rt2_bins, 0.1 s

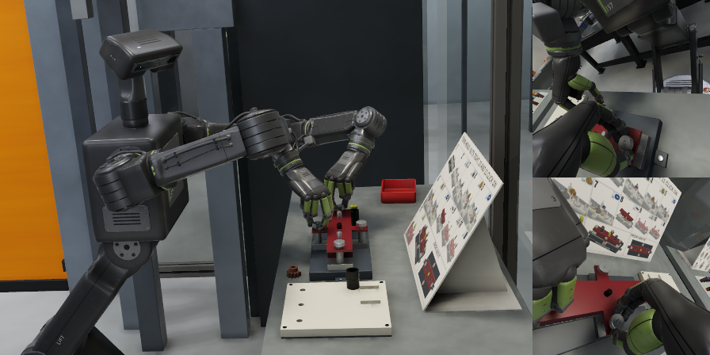R 434 4 87, 1 1 -100, 77 -64 0, 16, tips 13 30 124, 24 62 125, 6 61 125, -10 42 56, -22 42 51. L 488 128 89, -1 0 -100, 69 73 0, 17, tips 15 -32 124, 24 -64 126, 6 -62 125, -10 -42 56, -22 -42 51. Base. Camera 525 -1689 703, -12 95 -28, 99 10 -7

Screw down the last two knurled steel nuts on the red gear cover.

0 128 128 129 128 128 126 247 126 121 130 129 131 129 128 131 129 128 127 128 128 128 128 128 128 128 128 128 128 247 129 133 130 128 125 129 127 125 129 129 128 128 128 128 128 128 128 128
